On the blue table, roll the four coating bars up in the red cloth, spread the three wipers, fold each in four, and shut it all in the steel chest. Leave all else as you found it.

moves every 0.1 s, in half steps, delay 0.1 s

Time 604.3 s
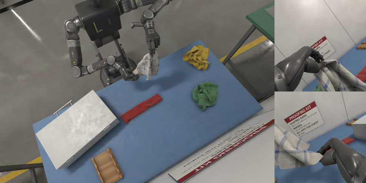C567 R488752385591541494501484401000t513537625i525545624m506550626r490543556l478541551e369760404 L515701399513575435485566574000t519455622i525442625m506447623r490457556l478458551e545690516

R475454486490486523500e476430461 L519504514510498501500
R479452487488488524500e482428463 L522506514511498502500
R481448489483488523500e485430468 L524512515513496503500
R484446491479488521500e490436475 L525516517513494503500
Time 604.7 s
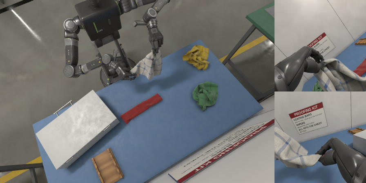C567 R483743383583555497513476404000t512537625i525545624m506550626r490543556l478541551e365746397 L520704402512581442482559579000t519455622i525442625m506447623r490457556l478458551e545690519

R485440493479488521500e493434478 L524516518513494503500
R487440491479488521500e493434481 L526516519514496502500
R488440492479488521500m499484491e493436483 L527516518516496503500
R488440492477488520500e496438486 L525518517515494505500
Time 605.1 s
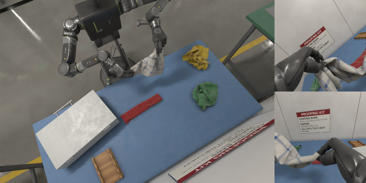C567 R480732381574567495525465410000t512538625i525544624m506550626r490543556l478541551e363733393 L526708405512586451478551583000t519455622i525442625m506447623r490457556l478458551e546690522

R490438496477488520500e499438489 L519520514513494503500
R494436498477488520500e505442491 L515524513516494503500
R497432500476492516500e511442494 L508526509517494504500
R502434504473494513500e514446496 L502532507519494506500e496490489
